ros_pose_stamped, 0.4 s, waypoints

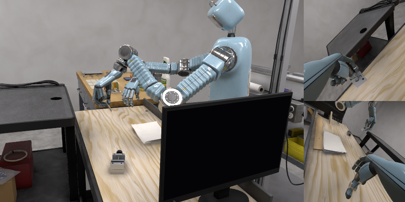R 575 -16 96, -7 -14 -99, 0 99 -14, 81, tips 16 40 127, 25 137 127, 6 138 127, -11 139 122, -28 141 106. L 492 421 215, -26 -16 -95, -79 -54 30, 0, tips 17 -82 125, 27 -99 129, 5 -97 129, -10 -63 72, -21 -60 65. Camera -170 1415 562, 39 -88 -27, -91 -41 3
right_pose: {position: {x: 0.5752, y: -0.0165, z: 0.0959}, orientation: {x: -0.002, y: -0.997, z: 0.071, w: 0.035}}
right_gripper: {position: 0.0814}
right_thumb: {thumb_x: 0.0163, thumb_y: 0.0397, thumb_z: 0.1273}
right_index: {index_x: 0.0249, index_y: 0.1374, index_z: 0.1274}
right_middle: {middle_x: 0.0060, middle_y: 0.1377, middle_z: 0.1273}
right_ring: {ring_x: -0.0112, ring_y: 0.1388, ring_z: 0.1223}
right_little: {little_x: -0.0276, little_y: 0.1412, little_z: 0.1065}
left_pose: {position: {x: 0.4917, y: 0.4206, z: 0.2147}, orientation: {x: 0.874, y: -0.461, z: -0.078, w: 0.131}}
left_gripper: {position: 0.0000}
left_thumb: {thumb_x: 0.0170, thumb_y: -0.0824, thumb_z: 0.1254}
left_index: {index_x: 0.0267, index_y: -0.0988, index_z: 0.1290}
left_middle: {middle_x: 0.0048, middle_y: -0.0973, middle_z: 0.1292}
left_ring: {ring_x: -0.0098, ring_y: -0.0632, ring_z: 0.0721}
left_little: {little_x: -0.0209, little_y: -0.0604, little_z: 0.0646}

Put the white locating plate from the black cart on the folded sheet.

right_pose: {position: {x: 0.5752, y: -0.0162, z: 0.0956}, orientation: {x: -0.002, y: -0.997, z: 0.070, w: 0.035}}
right_thumb: {thumb_x: 0.0162, thumb_y: 0.0400, thumb_z: 0.1270}
right_index: {index_x: 0.0249, index_y: 0.1373, index_z: 0.1275}
right_middle: {middle_x: 0.0059, middle_y: 0.1380, middle_z: 0.1273}
right_ring: {ring_x: -0.0113, ring_y: 0.1388, ring_z: 0.1224}
right_little: {little_x: -0.0277, little_y: 0.1421, little_z: 0.1060}
left_pose: {position: {x: 0.4473, y: 0.2884, z: 0.1598}, orientation: {x: 0.842, y: -0.508, z: -0.097, w: 0.153}}
left_thumb: {thumb_x: 0.0173, thumb_y: -0.0871, thumb_z: 0.1239}
left_index: {index_x: 0.0260, index_y: -0.0958, index_z: 0.1282}
left_middle: {middle_x: 0.0049, middle_y: -0.0938, middle_z: 0.1280}
left_ring: {ring_x: -0.0099, ring_y: -0.0632, ring_z: 0.0721}
left_little: {little_x: -0.0200, little_y: -0.0606, little_z: 0.0644}
